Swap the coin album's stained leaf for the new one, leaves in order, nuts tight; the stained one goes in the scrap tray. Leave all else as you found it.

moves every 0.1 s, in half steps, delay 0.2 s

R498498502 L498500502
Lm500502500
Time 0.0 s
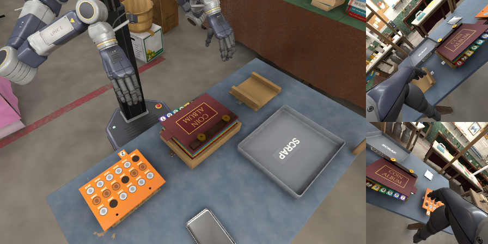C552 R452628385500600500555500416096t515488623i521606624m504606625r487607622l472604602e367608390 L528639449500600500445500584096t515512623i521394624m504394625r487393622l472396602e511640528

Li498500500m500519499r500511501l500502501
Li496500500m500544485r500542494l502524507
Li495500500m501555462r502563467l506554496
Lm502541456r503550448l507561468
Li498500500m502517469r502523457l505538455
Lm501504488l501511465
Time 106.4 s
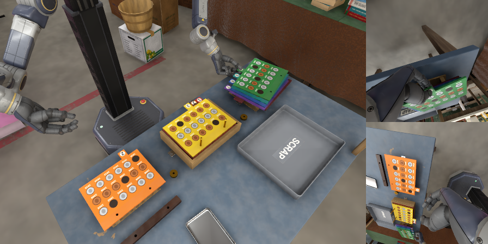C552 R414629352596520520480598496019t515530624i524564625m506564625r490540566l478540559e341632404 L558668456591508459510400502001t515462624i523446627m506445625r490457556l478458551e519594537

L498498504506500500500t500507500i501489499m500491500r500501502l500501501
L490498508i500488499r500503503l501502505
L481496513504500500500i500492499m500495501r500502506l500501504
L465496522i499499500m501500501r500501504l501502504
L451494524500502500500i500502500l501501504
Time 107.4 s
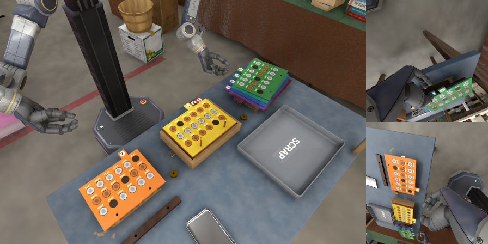C552 R414629352596520520480598496019t515530624i524564625m506564625r490540566l478540559e341632404 L541666457589508455507400497019t515470624i524436625m507436625r490460563l479461559e519593537

L417498436496514494500r500500502e492526422
L419498438496514494500
L421498438498514496500
L423500434500512498500
L425502431502508502500
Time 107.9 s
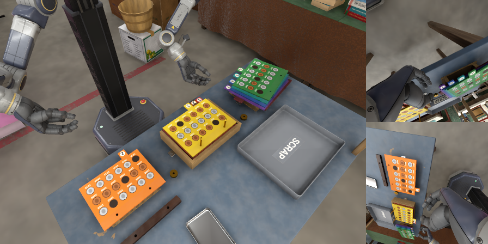C552 R414629352596520520480598496019t515530624i524564625m506564625r490540566l478540559e341632403 L518666439582502443502400499018t515470624i524437625m507436625r490460566l479461559e517600519

L427502431504506506500
L427502429504506508500
L431504431504506508500e458510426
L443504435504506506500
L473502439502506504500
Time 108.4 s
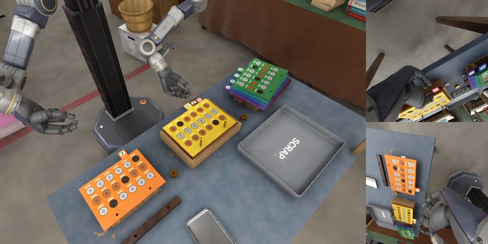C552 R414629352596520520480598496019t515530624i524564625m506564625r490540566l478540559e341632404 L497667419578507437506400496018t515470624i524437625m507436625r490460566l479461559e509607497

L504502450
L522500461
L527500471
L521498481
L514498489
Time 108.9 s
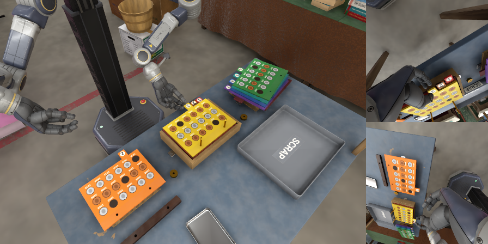C552 R414629352596520520480598496019t515530624i524564625m506564625r490540566l478540559e341632404 L495668404576510436508400494018t515470624i524437625m507436625r490460566l479461559e502608486

L508498496
L504498500502500500500
hold
hold
hold
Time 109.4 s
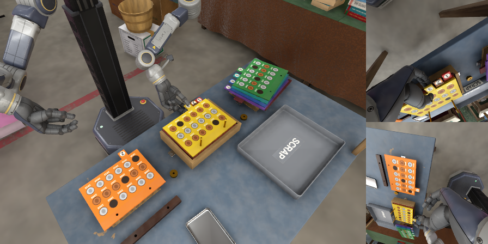C552 R414629352596520520480598496019t515530624i524564625m506564625r490540566l478540559e341632404 L498668401576510435508401493018t515470624i524437625m507436625r490460566l479461559e502607486

hold
hold
L500498506
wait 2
L500500502
hold
Lt500496500i500505500m500505500
L500498504
Li500505500m500505500
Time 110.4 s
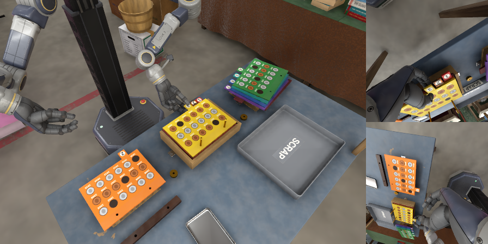C552 R414629352596520520480598496019t515530624i524564625m506564625r490540566l478540559e341632404 L498668402576510435508401493018t515470624i524437625m507436625r490460566l479461559e502607486

Lt500497500i500505500m500505500
Lt500497500i500505500m500505500
Li499500500m500506500
Lt500497501i500498500m500506500
Lt500497501m500500499
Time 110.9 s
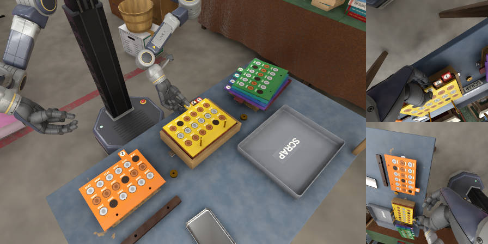C552 R414629352596520520480598496019t515530624i524564625m506564625r490540566l478540559e341632404 L498668402576510435508401493005t515464624i524444626m507444626r490460566l479461559e502607486

Lt500499500i500502500m499502499
Lt502482492i498511496m499511494r500500499l500499499
Lt505466481i496520491m498521488r500500497l500500498
Lt507456470i495523487m497525483l501500497
L500498504496500500500t507458472i495521489r500500497l501499497
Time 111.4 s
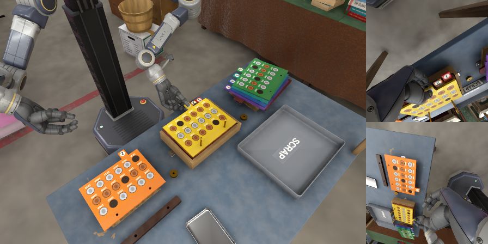C552 R414629352596520520480598496019t515530624i524564625m506564625r490540566l478540559e341632404 L498668402576510435508401493000t515461624i523446625m507446626r490460565l479461559e502607486

L500496504492500498500t507458472i494522489m497525484r500500497
L500496502488500497500r500500497l500500498
L498494502482500493500i496522488r500500497l500500498
L498494502476500491500
L500494502474500493500m497526483r500499497l500499498
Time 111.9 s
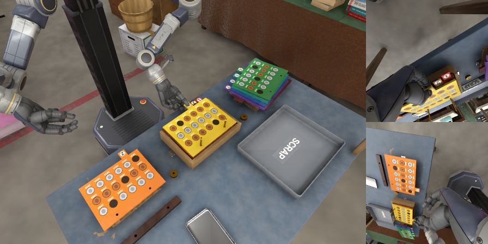C552 R414629352596520520480598496019t515530624i524564625m506564625r490540566l478540559e341632404 L498667402576505435506400500000t515460623i522447625m507446625r490460560l479460555e502608487

L502494502474502493500
L500494502474502491500t508456471i496519490l500499498e500512506
L500494502478502493500
L498494502484502495500m497525484r500499499l500499499
L500496504490500496500
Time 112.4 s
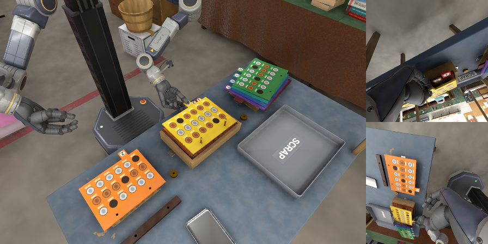C552 R414629352596520520480598496019t515530624i524564625m506564625r490540566l478540559e341632404 L498665401575484436499403523000t514461624i523449624m506447625r490459557l478459552e502612489

L500498504494500498500
Lr499499499
L500498502
hold
L500492502
L500486502
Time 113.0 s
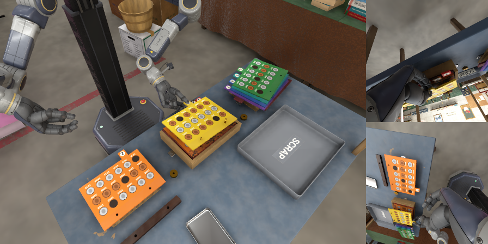C552 R414629352596520520480598496019t515530624i524564625m506564625r490540566l478540559e341632404 L498665402574479436498404529000t514461624i523449624m507447625r490458556l478458551e502614489

L500478504
L500466504
L500458502
L500454502
L500460504
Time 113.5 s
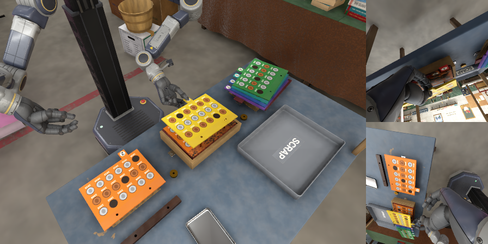C552 R414629352596520520480598496019t515530624i524564625m506564625r490540566l478540559e341632404 L498659402574479436498404529000t514461624i523449624m507447625r490458556l478458551e503611490

L502468502
L500482502
Lt509455470i496518491r500499500
hold
hold
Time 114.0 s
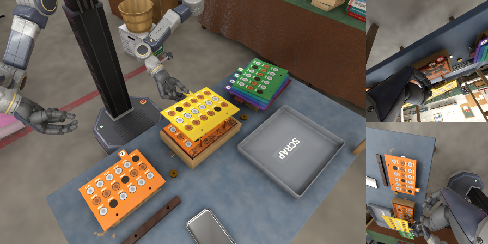C552 R414629352596520520480598496019t515530624i524564625m506564625r490540566l478540559e341632404 L498651402574479436498404529000t514461624i523449624m507447625r490458556l478458551e505607491

L501496520504500496500
L504494540510500492500
L519494559512498491500e521480527
L537496572510494494500e528476541
L558496575506492496500
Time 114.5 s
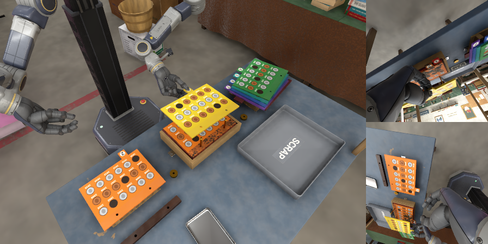C552 R414629352596520520480598496019t515530624i524564625m506564625r490540566l478540559e341632404 L498651407573480435494403524000t514461624i522448624m507447625r490457556l478458551e506606492

L570500575502492498500
L576500573498490500500
L576500573498490500500
L576500573498490498500
L576502573498490498500
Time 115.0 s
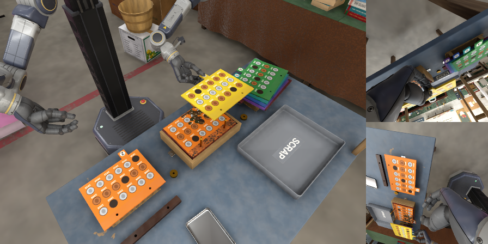C552 R414629352596520520480598496019t515530624i524564625m506564625r490540566l478540559e341632404 L516651427578481440491402519000t514461624i522448624m507447625r490457556l478458551e515600509

L577504568500490500500
L579506564500490500500e505476562
L581510562498490500500
L581510560498490500500
L581512560500490500500
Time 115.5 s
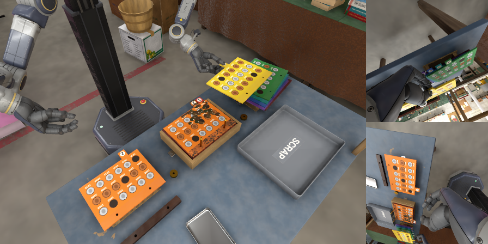C552 R414629352596520520480598496019t515530624i524564625m506564625r490540566l478540559e341632404 L538653446583481447489402518000t514461624i522448624m507447625r490457556l478458551e519594530

L579514558500490500500
L571518555
L556522549502498502500e488520551
L536528536506498506500e492518534
L517530519511500512500
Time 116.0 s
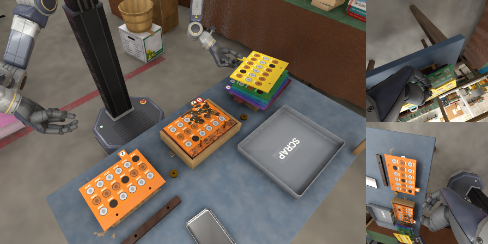C552 R414629352596520520480598496019t515530624i524564625m506564625r490540566l478540559e341632404 L559657461587482454488402516000t514461624i522448624m507447625r490457556l478458551e518592545

L504526506515500517500
L500520500515498521500e507468478
Re502498498 L498512500513498519500e503476484
L498506500509500514500e502482492
L498502502
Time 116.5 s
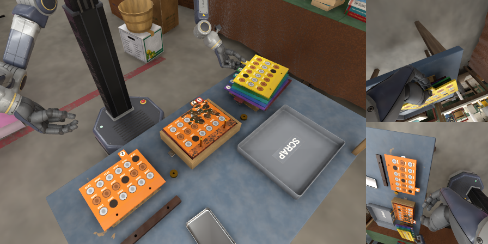C552 R414629352596520520480598496019t515530624i524564625m506564625r490540566l478540559e341631404 L563665465588500453503400504000t514461624i522448624m507447625r490457556l478458551e517590546

L498500502500500502500m497526483
hold
hold
hold
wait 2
L498498500
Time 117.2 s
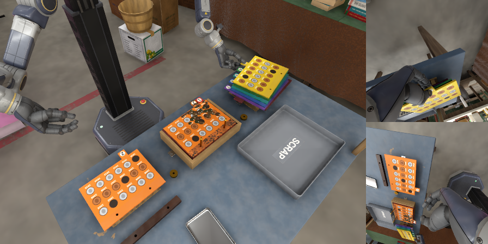C552 R414629352596520520480598496019t515530624i524564625m506564625r490540566l478540559e341632403 L563666465588506453507400501000t514460623i522447625m506447626r490457556l478458551e517587545

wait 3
L498498502502500502500t504475488i499510496m499514492
Lt501500500i500501500m500501500
L498498500502500500500t500501500i500499500m501499500
L500500500504500500500t501502500i500497500m504497500
L500498502504502500500t500502499i500496499m501496499e500500498
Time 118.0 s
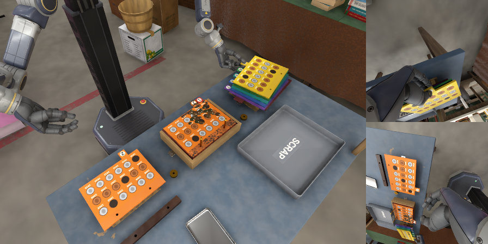C552 R414629352596520520480598496019t515530624i524564625m506564625r490540566l478540559e341632403 L563666465588507453508400500001t514463624i523447625m504446626r490457556l478458551e518586544

L498498504504502502500t500507500i500492500m501491499r500501502l500501501e500506504
L490498508504500502500i500490500m501490499r500500504l500500503e498510510
L479498515t501505501i500491500m500494500r500501504l500501503e497514516
L461498522i501496500m500499500r500503504l501502506
L451490524i501501500r500502504
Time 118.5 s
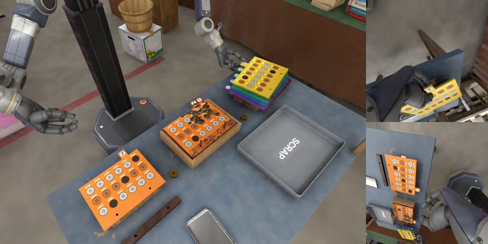C552 R414629352596520520480598496019t515530624i524564625m506564625r490540566l478540559e341631404 L561667466588510453509400496018t514469624i523436625m507435625r490458559l478459553e518587545

L438494505500502498500r500502504l500500503
L429496477498506496500r500500502l500500502
L424498450498508494500r500500502
L423500434498508494500
L423500430496508496500r500500502
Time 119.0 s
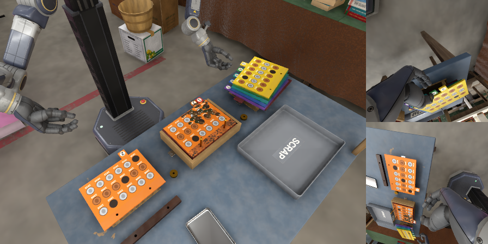C552 R414629352596520520480598496019t515530624i524564625m506564625r490540566l478540559e341632403 L545665465586508450507400496020t515471624i524436625m506436625r490460564l478460559e517590548

L423500430496508496500
L423500432496508494500
L423500432496508494500
L425502431498510496500
L425504429500510500500
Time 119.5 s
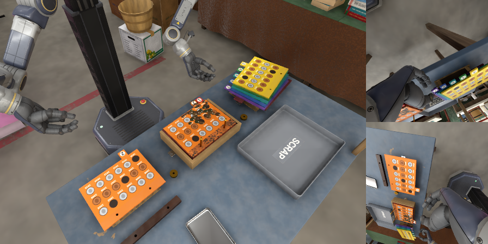C552 R414629352596520520480598496019t515530624i524564625m506564625r490540566l478540559e341632403 L524665445583502444502400499020t515471624i524436625m506436625r490460566l478461559e518601529

L427506429504512504500
L429506429506512508500e474510423
L433506431506512510500e473502427
L443508433506512508500
L471508439504510506500
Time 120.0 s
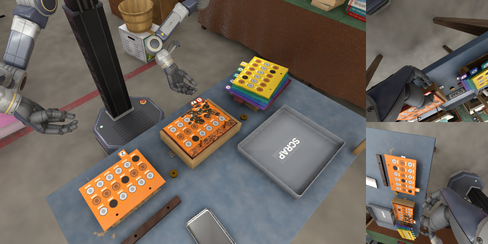C552 R414629352596520520480598496019t515530624i524564625m506564625r490540566l478540559e341632403 L504667424576506436505400496020t515471624i524436625m506436625r490460566l478461559e513608506

L502504448502506504500
L522502461
L527500471
L523498479
L515498487
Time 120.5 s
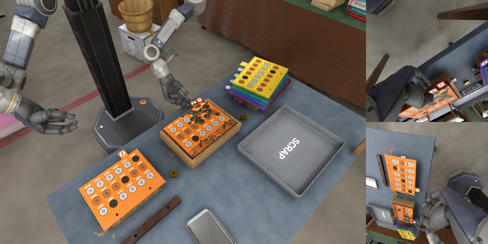C552 R414629352596520520480598496019t515530624i524564625m506564625r490540566l478540559e341632404 L501669409572511432508401493020t515471624i524436625m506436625r490460566l478461559e507608495

L506498496
hold
hold
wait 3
L502500504
hold
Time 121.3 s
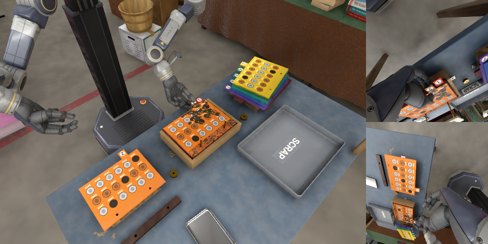C552 R414629352596520520480598496019t515530624i524564625m506564625r490540566l478540559e341632404 L503669406572511432508401493020t515471624i524436625m506436625r490460566l478461559e507608494

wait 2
L500498504t500495500i500503500m500504500
L502498506
L502496506494500500500t500495500i500503500m500505500
L500496504488500499500t500496500i500503500m500505500
L500494502480500497500t500496500i500503501m499500500
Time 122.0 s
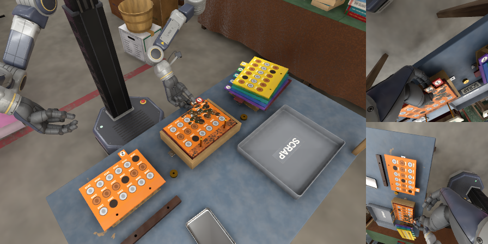C552 R414629352596520520480598496019t515530624i524564625m506564625r490540566l478540559e341632404 L504669407572511432508401493014t515467624i524438625m506439625r490460566l478461559e507608495

L500492502472500497500t500496500i500503501m500499500
L500492502470500497500t500496500i500505500
L500490502470500497500t500496500i500506500
L500490502468502498500t500496500i500502500
L500492502470504499500t501488495i498507497m499507497r500499499
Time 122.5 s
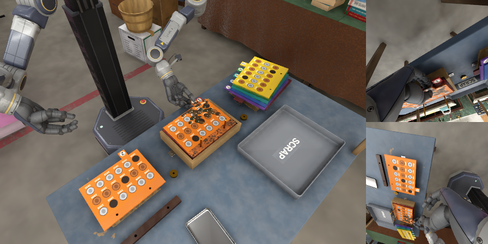C552 R414629352596520520480598496019t515530624i524564625m506564625r490540566l478540559e341632404 L504667407572496431506401513006t515461624i524442626m506439626r490460566l478461559e508612499

L500494502476504499500t504470484i496515492m499516492r500500497l501500498
L500494502484502499500t507457471i495523488m498523487
L498496504492500500500t509456470i495522488m498524487r500500497l501499497
L500496504r500500497
Li495520489m497524486r500500497l501499498
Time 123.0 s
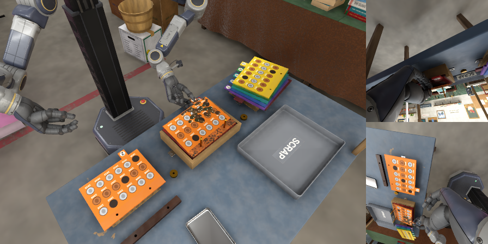C552 R414629352596520520480598496019t515530624i524564625m506564625r490540566l478540559e341632404 L504665407571479433506407535001t514459624i523446625m507440625r490460564l479461558e508618505

Lr500500497l500500498
Lr500500497l500500498
L502498502494500498500
L502498500492500498500r500499497l500499498
L500500500488498499500
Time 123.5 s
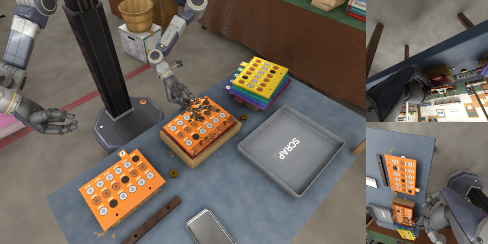C552 R414629352596520520480598496019t515530624i524564625m506564625r490540566l478540559e341632404 L504665407571479433506407536000t514458623i525447624m507440625r490460560l479460554e508618505

L500500502486498499500
L500498502486500499500t510457470i494519490m497525486r500499499l500499498
L502498502490500498500
L500498502
Lt511457470r499498499
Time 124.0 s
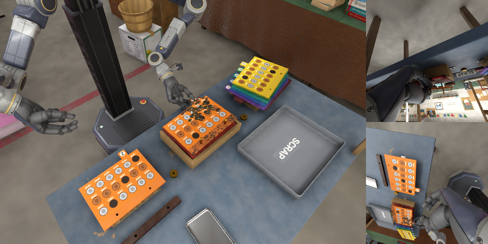C552 R414629352596520520480598496019t515530624i524564625m506564625r490540566l478540559e341632404 L504665407571472435505410544000t514458623i525447624m507439625r490459557l478458552e507622506

hold
hold
L500490502
L500480502
L500466502e508480496
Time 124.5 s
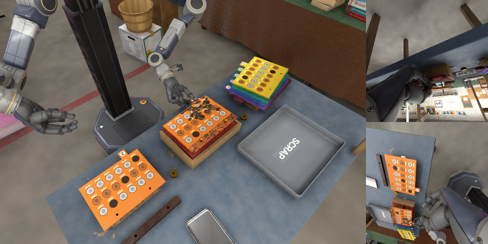C552 R414629352596520520480598496019t515530624i524564625m506564625r490540566l478540559e341632404 L504665407571471435505411545000t514458623i524447624m507439625r490457556l478458550e507622506

L500454502
L500444500
L502438502
L500432504t512458470m497526484
L500430502
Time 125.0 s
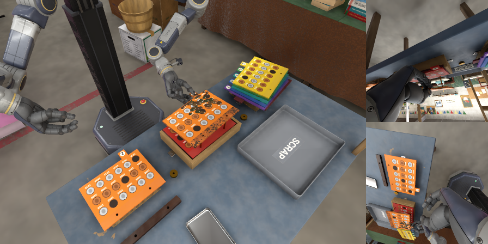C552 R414629352596520520480598496019t515530624i524564625m506564625r490540566l478540559e341632404 L504655407571471435505411545000t514457623i524447624m507439625r490457556l478458550e510616506

L500442502
L500460502
L500478502i495522489m498525485
hold
L500498502496500498500
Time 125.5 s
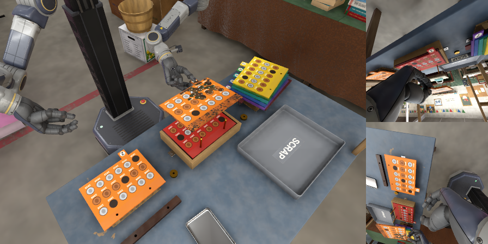C552 R414629352596520520480598496019t515530624i524564625m506564625r490540566l478540559e341632404 L504640407571471435505411545000t515457623i524446625m507440625r490457556l478458550e513609507

hold
hold
Lt511459471i496523487
B505502500
B513507500
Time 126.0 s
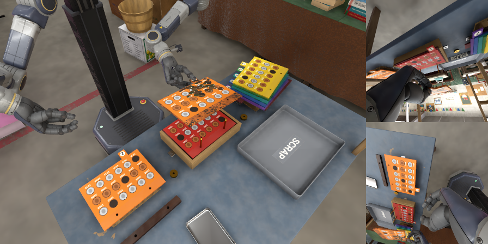C552 R414629352596520520480598496019t515530624i524564625m506564625r490540566l478540559e341632404 L504639407570470436505411546000t514457623i522445625m506440625r490457556l478458550e513609507

L504500502 B522512500
Li494522489 B530516500
B538519500
B544523500
L498498502498500500500 B549525500
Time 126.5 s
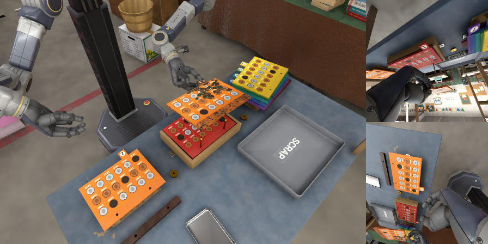C552 R423629349596520520480598496019t515530624i524564625m506564625r490540566l478540559e351632400 L513639403570470436505411546000t515457623i524446625m506440625r490457556l478458550e522609504

B552526500
B553527500
B553528500
B552527500
B549525500
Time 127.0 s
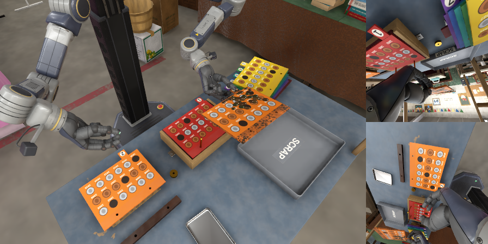C552 R451629337596520520480598496019t515530624i524564625m506564625r490540566l478540559e379632389 L541639392571470436505411546000t515457623i524446625m506440625r490457556l478458550e550609493

B544523500
B538520500
B531516500
B523512500
B515507499
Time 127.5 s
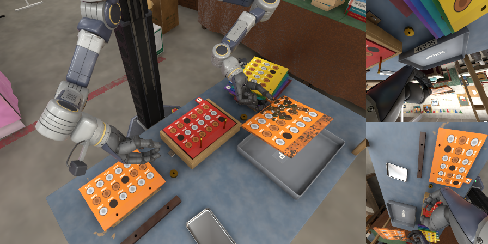C552 R479629327596521520480598496019t515530624i524564625m506564625r490540566l478540559e406632379 L569639382571470436505411546000t515457623i524446625m506440625r490457556l478458550e577609482

hold
hold
hold
hold
Lt512459471i494523487
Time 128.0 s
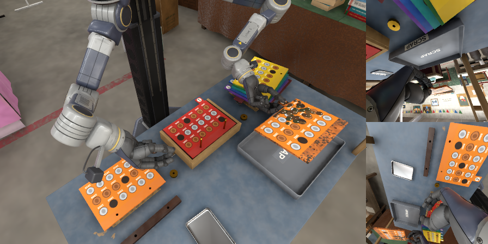C552 R486629324596520520480598496019t515530624i524564625m506564625r490540566l478540559e413632376 L576639379570470436505411546000t515457623i524446625m506440625r490457556l478458550e585609479

hold
hold
hold
hold
L508506504504500502500
